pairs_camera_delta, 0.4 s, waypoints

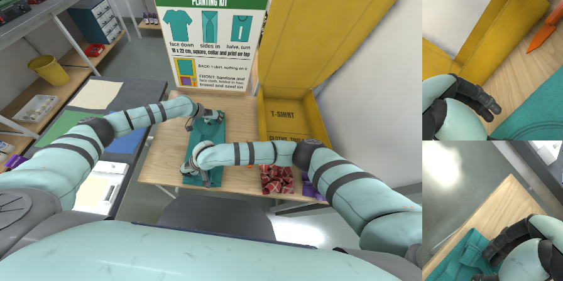R -77 144 607, 18 52 84, -97 -4 23, 20, tips 13 23 104, 18 55 105, 4 56 105. L 17 -86 707, 16 32 93, -97 21 10, 32, tips 13 -17 105, 18 -62 106, 3 -62 106. Base. Head 7 55. Camera 1415, -1 -51 -86

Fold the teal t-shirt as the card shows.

R: position x=+58 y=+1 z=-10 rotation rx=+1.6 ry=+2.8 rz=+14.9 grip=-1 thumb thumb_x=+0 thumb_y=+0 thumb_z=+0 index index_x=+0 index_y=+0 index_z=+0 middle middle_x=+0 middle_y=+0 middle_z=+0 | L: position x=-139 y=+31 z=-51 rotation rx=-9.1 ry=-11.9 rz=-13.2 grip=-1 thumb thumb_x=+0 thumb_y=+0 thumb_z=+0 index index_x=+0 index_y=+1 index_z=+0 middle middle_x=+0 middle_y=+0 middle_z=+0 | base forward=+0 left=+0 turn_left=+0.0
